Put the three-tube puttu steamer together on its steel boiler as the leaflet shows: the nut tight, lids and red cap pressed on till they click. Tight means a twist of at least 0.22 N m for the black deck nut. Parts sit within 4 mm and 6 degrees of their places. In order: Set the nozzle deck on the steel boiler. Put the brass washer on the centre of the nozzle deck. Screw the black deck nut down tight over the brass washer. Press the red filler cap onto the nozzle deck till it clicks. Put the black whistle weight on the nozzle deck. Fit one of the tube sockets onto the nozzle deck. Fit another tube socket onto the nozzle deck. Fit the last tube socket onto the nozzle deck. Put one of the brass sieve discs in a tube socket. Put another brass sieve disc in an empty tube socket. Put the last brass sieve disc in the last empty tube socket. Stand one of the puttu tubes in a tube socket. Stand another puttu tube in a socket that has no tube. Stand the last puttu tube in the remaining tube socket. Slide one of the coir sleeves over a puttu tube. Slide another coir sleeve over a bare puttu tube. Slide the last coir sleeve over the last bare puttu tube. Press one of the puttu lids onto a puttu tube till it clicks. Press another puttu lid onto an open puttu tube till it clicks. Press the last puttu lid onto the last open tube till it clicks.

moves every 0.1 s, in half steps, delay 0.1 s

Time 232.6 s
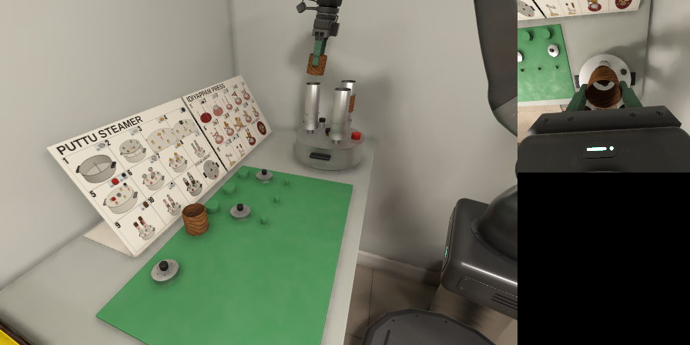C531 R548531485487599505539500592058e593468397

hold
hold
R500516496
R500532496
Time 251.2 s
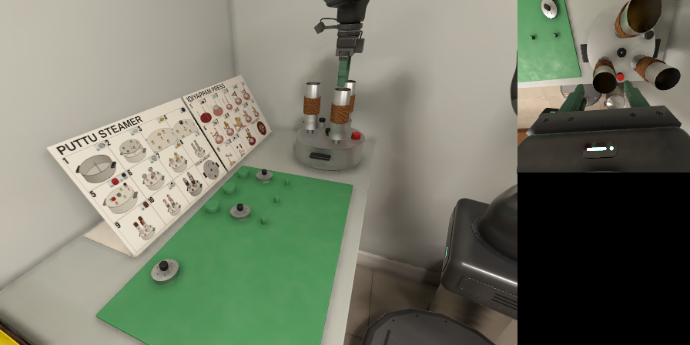C531 R564541458500600500539500592074e603456378

R451500480
R439530477500500500495
R434554474
R434566474500500500496
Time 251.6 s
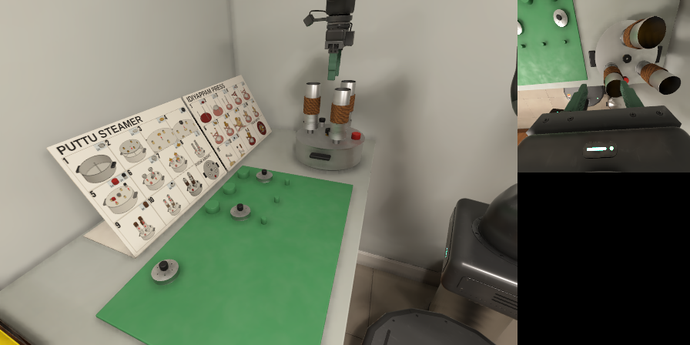C531 R555538455500600500539500592061e599457377

R435572476
R435572476500500500495
R436572474
R436572474501500502496
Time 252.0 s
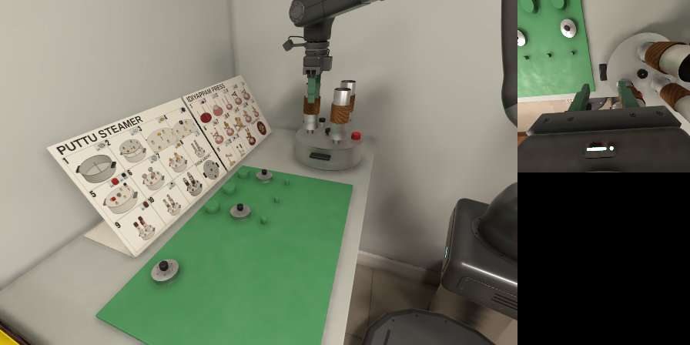C531 R540553450501600500539500592052e589462380

R435572476
R435572476501500502495
R435572476
R436572474501500502496
